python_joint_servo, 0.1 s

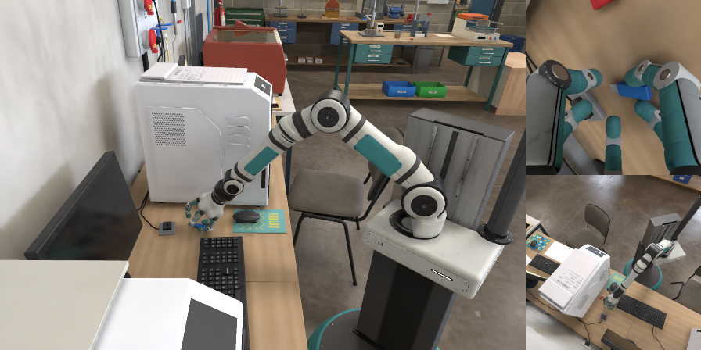R joints 64 47 92 -18 3 -96, 380 -656 31, 25 -55 -80, 68 69 -26, 49, tips 0 -32 147, 31 -10 147, 19 27 147, -19 26 147, -31 -10 147. Torso joints 608. Camera 1026 278 859, -64 -60 -49, -69 72 2
arm.servo_j([1.110, 0.825, 1.614, -0.317, 0.052, -1.675])
arm.gripper.move(0.049)
arm.move_thumb(0.000, -0.032, 0.147)
arm.move_index(0.031, -0.010, 0.147)
arm.move_middle(0.019, 0.027, 0.147)
arm.move_ring(-0.019, 0.026, 0.147)
arm.move_little(-0.031, -0.010, 0.147)
torso.move(0.608)

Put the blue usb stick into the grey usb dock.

arm.servo_j([1.127, 0.820, 1.658, -0.487, -0.056, -1.502])
arm.gripper.move(0.048)
arm.move_thumb(0.000, -0.033, 0.147)
arm.move_middle(0.019, 0.026, 0.147)
